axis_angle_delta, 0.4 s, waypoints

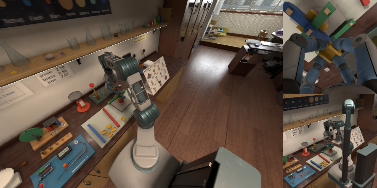R 594 -183 211, 0 -1 -100, 100 9 0, 25, tips 0 -21 156, 22 0 157, 0 23 157, -22 0 157. Base. Camera -6 104 777, 47 -51 -72, -74 -68 0

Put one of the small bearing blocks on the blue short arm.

position: 0.1 -0.7 -1.4; rotation: -0.97 -0.24 -0.07 0.3; gripper: 1.1; thumb: 0.0 2.4 -1.5; index: -3.9 0.0 -2.7; middle: 0.0 -3.8 -2.6; ring: 4.0 0.0 -2.8
base: 0.0 0.0 0.0
